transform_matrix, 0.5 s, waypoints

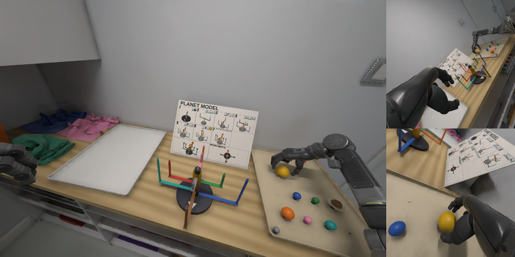R 375 -624 811, 0 0 -100, 83 56 0, 63, tips 14 8 124, 24 86 126, 6 86 125, -10 40 66, -22 39 59. L 375 168 1079, 16 -39 -91, -33 84 -42, 42, tips 15 -18 124, 24 -75 125, 6 -75 125, -10 -40 66, -22 -39 59. Base. Head -23 23. Camera 169 -37 1275, 77 -36 -53, -38 -92 7
right matrix: -0.563 0.826 -0.004 0.375 0.826 0.563 -0.002 -0.624 0.001 -0.004 -1.000 0.811; gripper: 0.063; thumb: 0.014 0.008 0.124; index: 0.024 0.086 0.126; middle: 0.006 0.086 0.125; ring: -0.010 0.040 0.066; little: -0.022 0.039 0.059
left matrix: -0.930 -0.333 0.157 0.375 -0.368 0.843 -0.392 0.168 -0.002 -0.422 -0.907 1.079; gripper: 0.042; thumb: 0.015 -0.018 0.124; index: 0.024 -0.075 0.125; middle: 0.006 -0.075 0.125; ring: -0.010 -0.040 0.066; little: -0.022 -0.039 0.059
base: 0.000 0.000 0.000
head: -0.398 0.399

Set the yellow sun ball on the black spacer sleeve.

right matrix: -0.563 0.826 -0.003 0.375 0.826 0.563 -0.002 -0.624 0.000 -0.004 -1.000 0.812; gripper: 0.046; thumb: 0.015 0.017 0.124; index: 0.024 0.078 0.126; middle: 0.006 0.076 0.126; ring: -0.010 0.040 0.065; little: -0.021 0.039 0.059
left matrix: -0.930 -0.333 0.157 0.375 -0.368 0.843 -0.392 0.168 -0.002 -0.423 -0.906 1.079; index: 0.023 -0.076 0.126; middle: 0.006 -0.076 0.125; ring: -0.010 -0.040 0.065; little: -0.021 -0.039 0.059
